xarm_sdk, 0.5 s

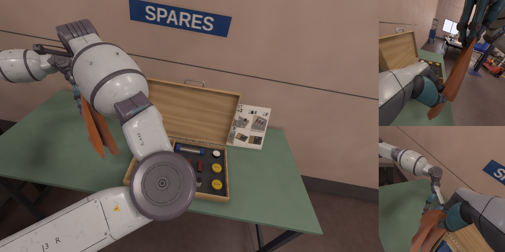R 628 45 519, -7 4 -100, 64 77 -1, 0, tips 21 51 154, 30 64 155, 8 61 155. L 640 137 362, -60 -44 -67, -61 80 1, 0, tips 20 -50 154, 31 -63 155, 4 -59 154. Base. Camera 296 -562 928, 67 31 -67, 52 -84 13
right.set_servo_cartesian([628.4, 45.0, 519.4, -179.3, -4.7, 140.3])
right.set_gripper_position(0)
right.move_thumb(20.8, 51.3, 153.9)
right.move_index(29.8, 63.6, 155.1)
right.move_middle(8.0, 61.0, 154.6)
left.set_servo_cartesian([639.7, 137.0, 361.6, 179.0, -48.0, -142.0])
left.set_gripper_position(0)
left.move_thumb(19.8, -50.1, 153.5)
left.move_index(30.7, -62.6, 155.0)
left.move_middle(4.4, -59.2, 153.7)
base.move(0.0, 0.0, 0.0)

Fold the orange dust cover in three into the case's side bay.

right.set_servo_cartesian([625.7, 34.9, 520.7, -178.6, -4.1, 124.4])
right.set_gripper_position(4)
right.move_thumb(26.8, 92.0, 133.8)
right.move_index(28.0, 36.3, 142.3)
right.move_middle(6.7, 47.7, 147.6)
left.set_servo_cartesian([666.0, 139.4, 373.9, 179.2, -40.8, -142.2])
left.move_thumb(26.5, -89.5, 134.2)
left.move_index(27.8, -35.2, 141.4)
left.move_middle(6.9, -48.5, 147.6)
base.move(0.1, -0.1, 0.0)
